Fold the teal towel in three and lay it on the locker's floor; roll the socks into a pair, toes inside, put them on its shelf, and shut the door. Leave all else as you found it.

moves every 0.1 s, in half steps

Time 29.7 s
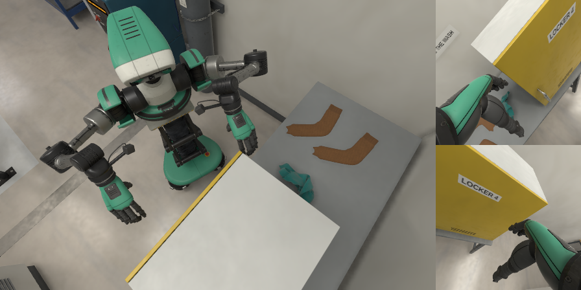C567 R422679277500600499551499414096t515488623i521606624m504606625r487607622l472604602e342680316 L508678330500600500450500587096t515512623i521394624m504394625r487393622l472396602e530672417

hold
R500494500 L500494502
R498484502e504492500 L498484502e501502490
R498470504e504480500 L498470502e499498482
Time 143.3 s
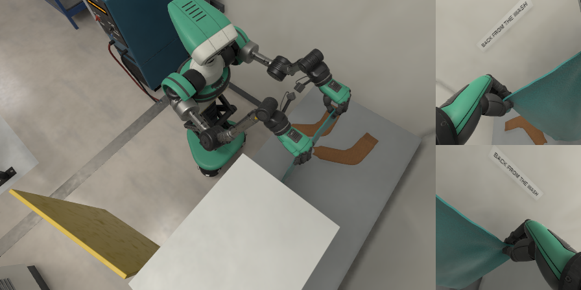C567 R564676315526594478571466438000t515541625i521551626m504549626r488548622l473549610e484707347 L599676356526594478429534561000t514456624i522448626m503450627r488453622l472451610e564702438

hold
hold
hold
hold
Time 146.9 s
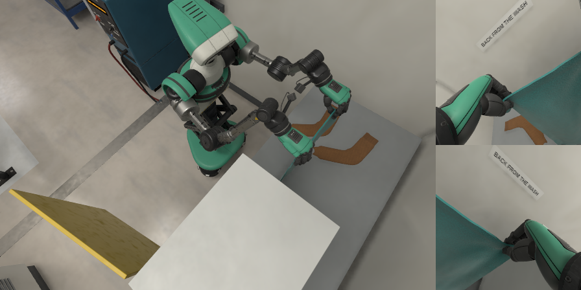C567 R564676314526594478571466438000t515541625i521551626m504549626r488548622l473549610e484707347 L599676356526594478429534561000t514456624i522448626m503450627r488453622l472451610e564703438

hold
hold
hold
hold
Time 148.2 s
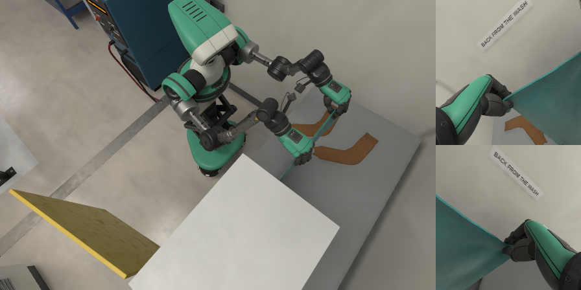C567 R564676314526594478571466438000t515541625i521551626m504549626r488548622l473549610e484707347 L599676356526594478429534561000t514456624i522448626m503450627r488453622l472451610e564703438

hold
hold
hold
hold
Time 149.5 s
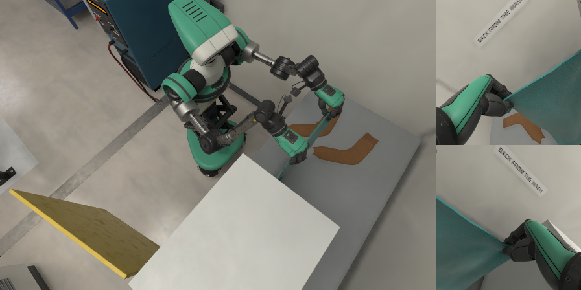C567 R562684318523595479572469438000t515541625i521551626m504549626r488548622l473549610e483714346 L597685359525595479428532562000t514456624i522448626m503450627r488453622l472451610e570708444

R451516542509500511500 L451518542509500511500e525490536
R449516544511500511500 L449516544509500513500e523486536
R449516542511500513500 L449514544509500513500e516492525
R451518542511500513500e474498482 L451518542511500513500e509500515
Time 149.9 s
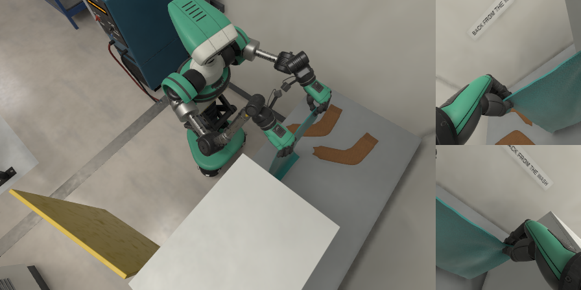C567 R551688327517597485574477436000t515541625i521551626m504549626r488548622l473549610e481718345 L587689368518597485426523564000t514456624i522448626m503450627r488453622l472451610e574707451

R455526540513498517500e441470461 L453528540516500519500e509498513
R455532536518500523500e420450452 L457534538520500522500e510488519
R454544532524500528500e423446460 L457542536522500526500e510486519
R457550534528500530500e435454471 L459548535524500530500e510482521
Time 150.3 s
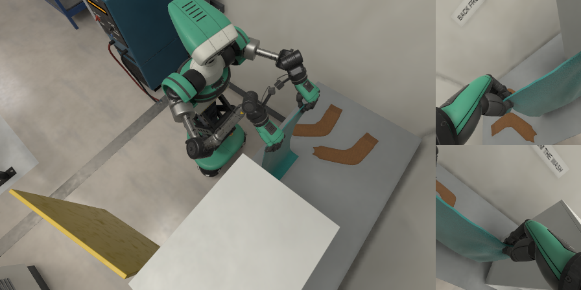C567 R542695335503600495576495435000t515541625i521551626m504549626r488548622l473549610e468711337 L578697376504600497424505565000t514456624i522448626m503449627r488453622l472451610e576706455

R459552533528500530500e446462480 L461552535527500532500e512476529
R460550531526500528500e457468485 L465550533526500530500e510476527
R468540525522500524500e467476491 L470540528520500524500e508482523
R475530518518502519500e480486496 L478528520516502519500e507492517
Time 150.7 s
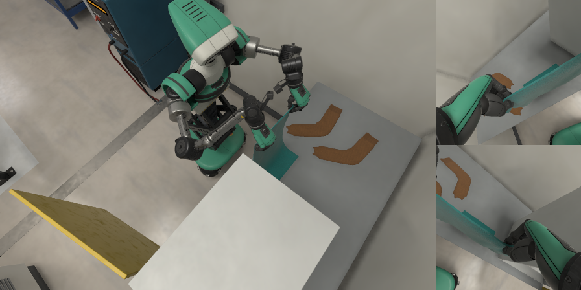C567 R534705342484598512574520436000t515541625i521551626m504549626r488548622l473549610e458705334 L570707383485598513426480564000t514455623i522448626m503449627r488453622l472451610e579702460

R487514509e492494499 L487512511
R494504504504500504500e494498498 L496504504504500506500
hold
hold
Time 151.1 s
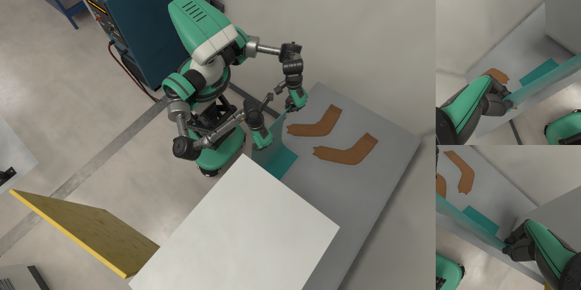C567 R532707344480597516573526437000t515541625i521551626m504549626r488548622l473549610e457704334 L568709385481597517427474563000t514455623i522448626m503449627r488453622l472451610e579702461

hold
hold
hold
hold
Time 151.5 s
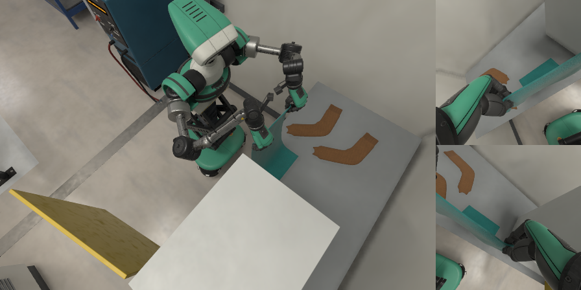C567 R532707343480597517573526437000t515541625i521551626m504549626r488548622l473549610e457703334 L568708385481597517427474563000t514455623i522448626m503449627r488453622l472451610e579702461

hold
hold
hold
hold
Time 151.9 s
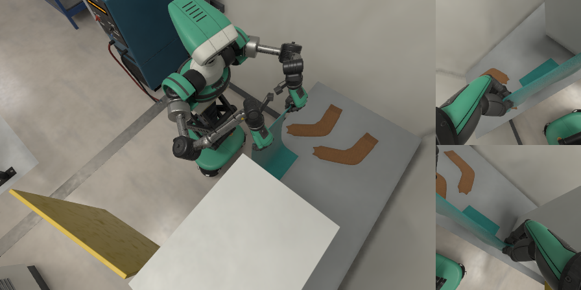C567 R532707343480597517573526437000t515541625i521551626m504549626r488548622l473549610e457703334 L568708385481597517427474563000t514455623i522448626m503449627r488453622l472451610e579702461

hold
hold
hold
hold
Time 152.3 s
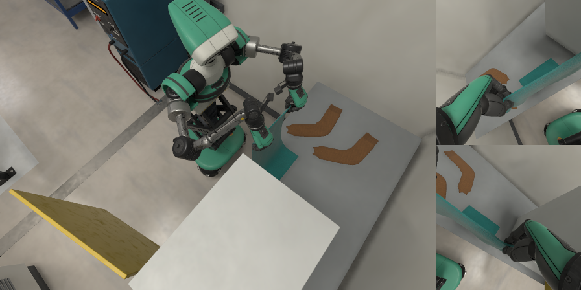C567 R532707343480597517573526437000t515541625i521551626m504549626r488548622l473549610e457703334 L568708385481597517427474563000t514455623i522448626m503449627r488453622l472451610e579702461

R500506496496500494500 L498506500494500495500
R500514494489500489500e469504492 L498514496489500489500e508500521
R503526490485500483500e455506492 L501526490485500483500e513498533
R511534481484500481500e455512492 L511534483484500481500e511494533
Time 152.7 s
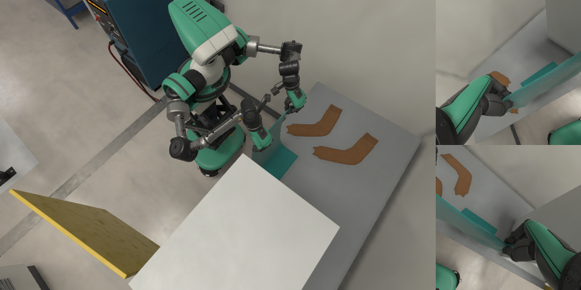C567 R533710342487599510574517435000t515541625i521551626m504549626r488548622l473549610e452704333 L568711383487599511426483565000t514455623i522448626m503449627r488453622l472451610e580702464

R528550470491500485500 L528548472489500487500e508500523
R545556458495500492500 L545556460494500495500e502510504
R554564451 L556562453e499520492
R558562451 L558564451
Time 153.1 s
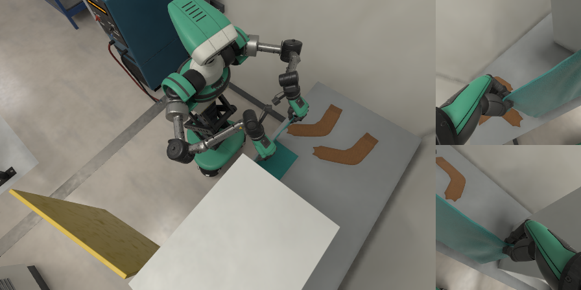C567 R540721334493600506575510435000t515541625i521551626m504549626r488548622l473549610e451709332 L576722376493600506425491565000t514455623i522448626m503449627r488453622l472451610e581703466

R556562451 L556564451
R554560451 L556560453
R554562451 L556560453
R556564451 L556562453
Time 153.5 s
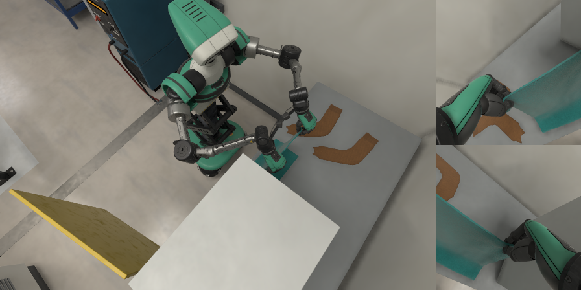C567 R552733325492599507575510435000t515541625i521551626m504549626r488548622l473549610e457713334 L587734366493600506425490565000t514455623i522448626m503449627r488453622l472451610e580708461

R556564451 L558564453
R554562451 L556562453
R553562456 L553562456498500496500
R543560460496500496500 L545560462
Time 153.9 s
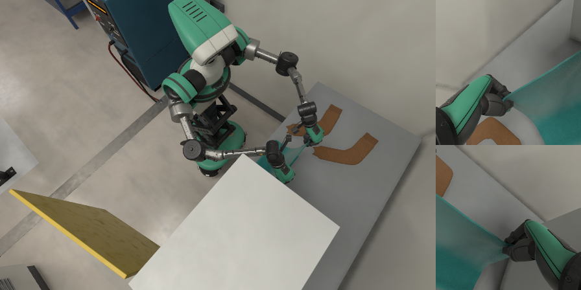C567 R563746315492599507575510435000t515541625i521551626m504548626r488548622l473549610e466717337 L598747356493600506425491565000t514455623i522448626m503449627r488453622l472451610e576713454

R519556482491500491500 L523556484493500493500
R492552505487500487500 L495550506489500487500
R470550524485500483500 L472548526485498483500
R459548533484500481500 L461546535484500481500
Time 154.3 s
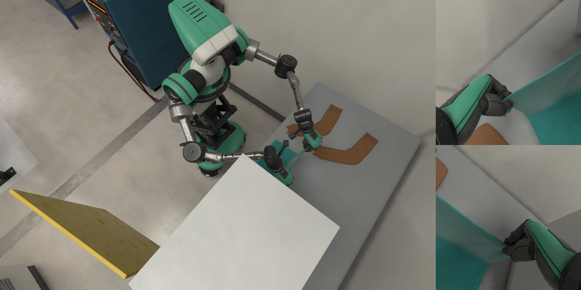C567 R565756314498600501576502435000t515541625i521551626m504548626r488548622l473549610e461723336 L600757355499600501425498566000t514455623i522448626m503449627r488453622l472451610e577719457

R455548538484500481500 L459546537484500481500
R455548538484500481500 L459548535485500483500
R455550538487500483500 L459550537485500483500
R455552538487500483500 L457548538485500483500e506530548
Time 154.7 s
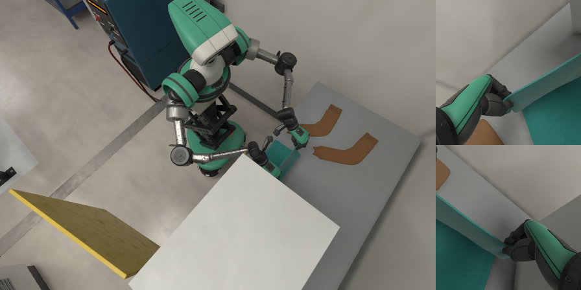C567 R556765321511599490575485435000t515541625i521551626m504548626r488548622l473549610e445730335 L592766361511599490425515565000t514455623i522448626m503449627r488453622l472451610e580727469

R455550538485500483500 L457548538485500483500e501528542
R455550538484500481500 L457546536485500483500e499530538
R455550538484500481500 L459548537485500483500
R455554538485500483500 L459548537485500483500
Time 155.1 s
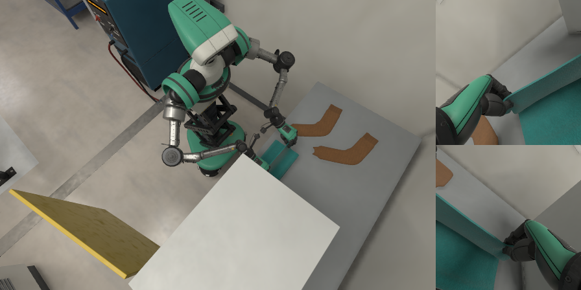C567 R548775328523595479572469438000t515541625i521551626m504548626r488548622l473549610e433735337 L584776368524595479428532562000t514455623i522448626m503449627r488453622l472451610e580733477

R455550538485500483500 L459548535487500483500
R457548536487500483500 L459548535487500483500
R464540531489498487500e467512513 L466538529489500485500
R476530522491498491500e481506508 L476528522491500489500
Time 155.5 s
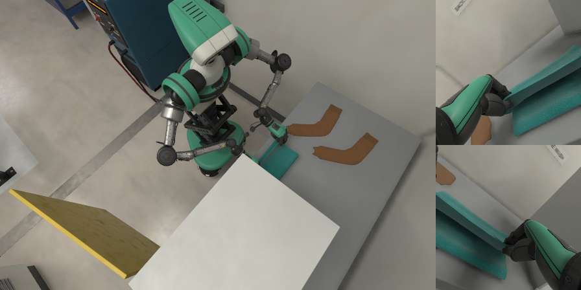C567 R540785335535589470567454442000t515541625i521551626m504549626r488548622l473549610e424739340 L576785375535589470433546558000t514455623i522448626m503449627r488453622l472451610e577741482

R487516511494500495500 L489514511
L496506504498500498500
hold
L500500500
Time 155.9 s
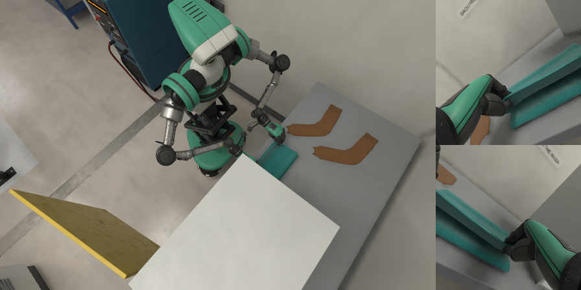C567 R537788337538587467566450443000t515541625i521551626m504549626r488548622l473549610e423740341 L574788377538586467434550556000t514455623i522448626m503449627r488453622l472451610e577742483

hold
Rt507544473 Lt507460474
Rt505534482i498481491m501492494r500503500l499503500 Lt505470483i497519491m502511493r500497500l500497500
R500500500t502511495i499497498m500504498r500508500l499506500 L500500500t502493496i498503497m501498497r500492500l499493500
Rt501494499i500510500m500511499r500509499l500512500 Lt501510500i499491500m500489499r500488500l500488500
Rt501491500i500512501m501511500r500508500 Lt500513501i499493499m499491498r500492500l500489500
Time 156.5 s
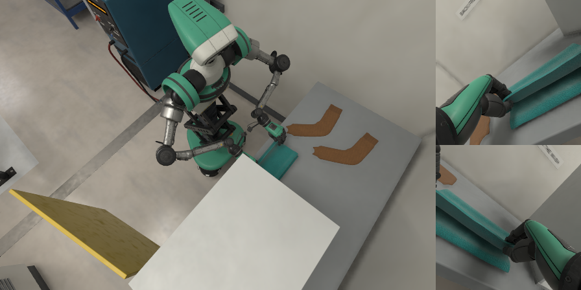C567 R537788337537587467566450443000t514541624i521554626m503554625r488554622l472555610e423740341 L574788377538586467434550556000t515456622i522443626m504444626r488445622l472444609e576742483

Rt501490501i500509499m501509500r500507500 L500500502t501514502i499495499m500494498r500493500l501494500
Rt500494501i500503499m501503500l500504500 Lt500507501i500498499m500498499l500497500
Rt500499500i500499499 L500500500t500501500m501500500
R500500500t500498500i500501500m500501500r500504500l500504500 Lt500502500i500497500m500497500r500496500l500495500
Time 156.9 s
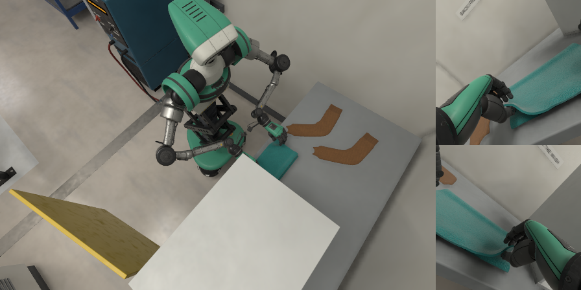C567 R537788337537587467566450443015t515532625i521562625m505562625r488561622l472563610e423740341 L574788377538586467434550556015t515468624i521439625m504438625r488439622l472437609e576742483

Rt500496500i500504500m499504500r500505500l500505500 L500500500t500504500i500496500m500496500r500495500l500495500
R500502500t500497500i500502500m499502500r500503500l500503500 L500502500
R500504500t500493500i500506500m500507500r500507500l500506500 L500504500t500507500i500494500m500494500r500493500l500494500
Rt500498500i500502500m500502500r500502500l500502500 L498504500t500503500i500497500m500497500r500497500l500497500
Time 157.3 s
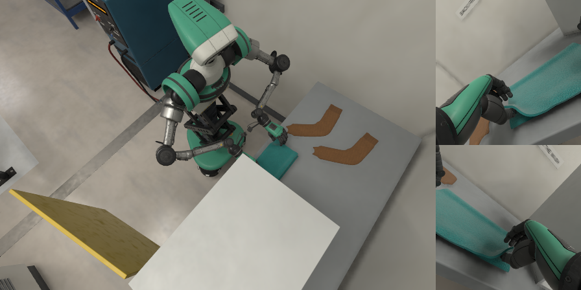C567 R537788337537587467566450444023t515528625i521565625m504565625r488566622l472568610e423740341 L574788377538586467434550556024t515473624i521434625m504434625r488433622l472431610e576742483

R494502504t500494500i500506500m500506500r500506500l500506500 L494502502t500505500i500495500m500495500r500495500l500495500
R489500507t500498500i500502500m500502500r500502500l500502500 L487500507e502496500
R481496514t500496500i500504500m500504500r500504500l500504500 L475496514t500504500i500496500m500496500r500497500l500496500
R473490518502500500500t500498500i500502500m500502500 L465490519t500503500r500497500l500497500
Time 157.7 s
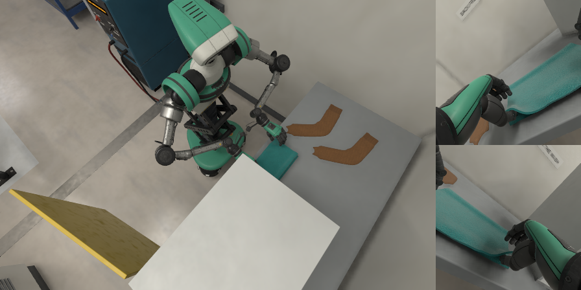C567 R535788338538587467566450443032t515523624i521570625m504570625r488571622l472573610e422739341 L572788378538586467434550556034t515478624i521429625m504428625r488428622l472426610e576742483

R471488518504500502500t500496500i500503500m500503500r500503500l500503500 L463488519504500504500i500498500m500498500
R477484514506500505500t500498500 L469484513507500507500t500503500i500497500m500498500r500497500l500497500
R494480500511500513500t500497500i500503500m500503500r500503500l500503500 L488480501511500513500t500502500
R511476487516500521500r500502500 L507478487518500521500r500499500
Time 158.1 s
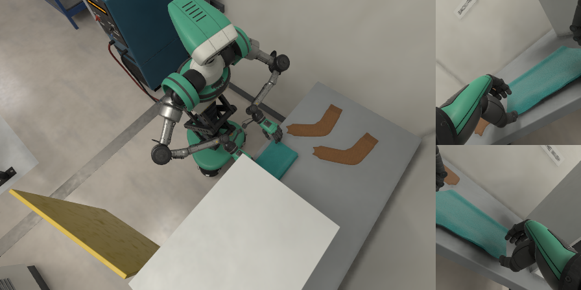C567 R531786341535589470567454442038t515520624i521573625m504573625r488574622l472576610e419736340 L566786381535589470433546558040t515481624i521426625m504426625r488425622l472423610e576742483

R528474476522500526500 L526474476522500526500
R538478471524500528500 L536478469526500528500e514464473
R547488462526500530500 L547488460526500530500e511466463
R553502456526500530500 L552502454524502530500e503474458
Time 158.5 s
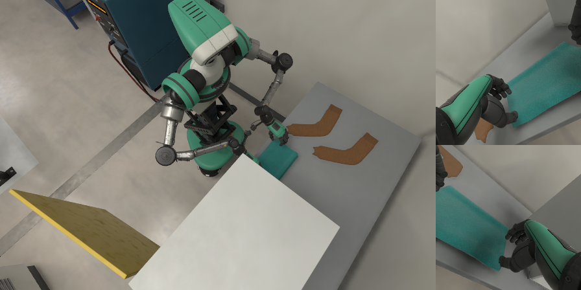C567 R537782336516598486574479436041t515519624i521575625m504575625r488576622l472578610e428734337 L572782376516598487426520564041t515481624i521425625m504425625r488424622l472422610e579736478

R554516453522500524500 L554518453520500526500e496486456
R551526458518500519500 L551528458516500521500
R536536469511500513500 L538536469511500513500
R522534480 L524534480
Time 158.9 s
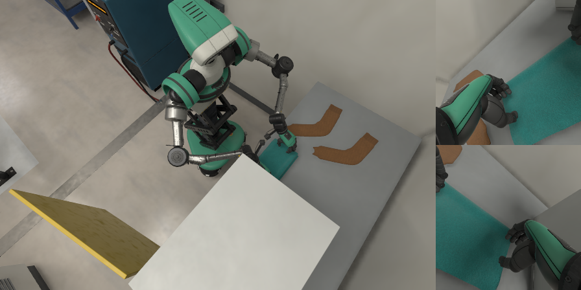C567 R546787328501600499576498435041t515519624i521575625m504575625r488576622l472578610e442735337 L580787368501600499425501566041t515481624i521425625m504425625r488424622l472422610e577734469

R511530489500500502500 L511528491
R506520496 L506520496
R502508498 L502510498500500500500
hold
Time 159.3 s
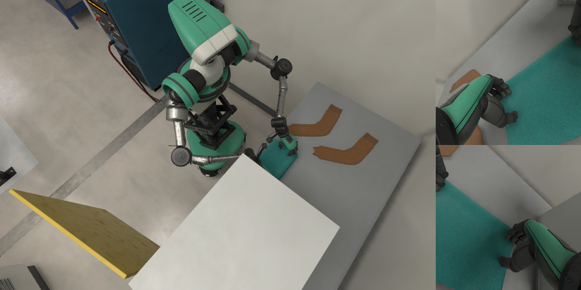C567 R548792326500600500576501435041t515519624i521575625m504575625r488576622l472578610e444737338 L583792366500600500425500566041t515481624i521425625m504425625r488424622l472422610e576736467

hold
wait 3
R500500500
R500502500 L500502502
hold
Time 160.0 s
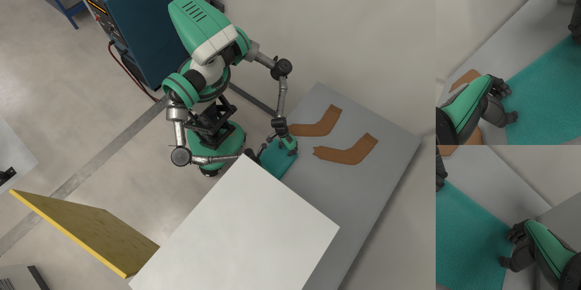C567 R548792326500600500576500435041t515519624i521575625m504575625r488576622l472578610e444737338 L583792366500600500425500566041t515481624i521425625m504425625r488424622l472422610e576736467

R500504502 L500502500
L500502500
hold
R494502504 L494502504
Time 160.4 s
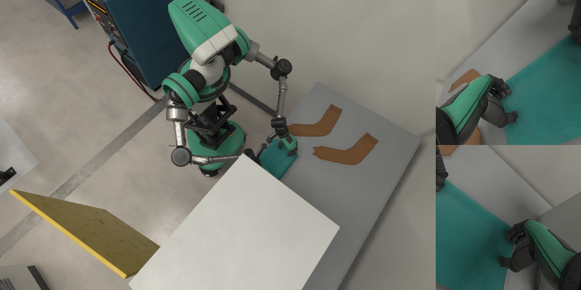C567 R548793326500600500576500435041t515519624i521575625m504575625r488576622l472578610e444737338 L583793366500600500425500566041t515481624i521425625m504425625r488424622l472422610e576736467

R485502513 L487502513
R480504520 L480504520
R478502522 L476502524
R476502524 L476502524i500501501
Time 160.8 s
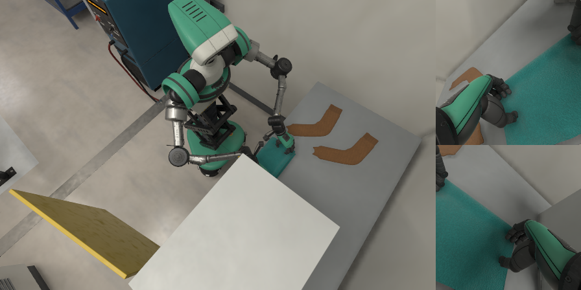C567 R544793330500600500576500435041t515519624i521575625m504575625r488576622l472578610e441738338 L579793370500600500425500566041t515481624i521425625m504425625r488424622l472422610e576737470

R476502524 L478502522500498500500m500499501
R478502522 L478502522
R478502522 L476502522t500501501
R476502524t501499500 L476502522
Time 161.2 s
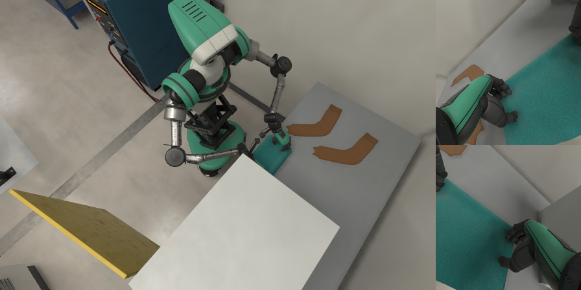C567 R540794335500600500576500435041t515519624i521575625m504575625r488576622l472578610e437738338 L574793374500600500424500565041t515481624i521425626m504425626r488424622l472422610e577738474

R476502524 L476502522
R478502524 L478502524t501501500i499500500
R478502522 L478502524
R481502518i500499500m501499500 L481502518
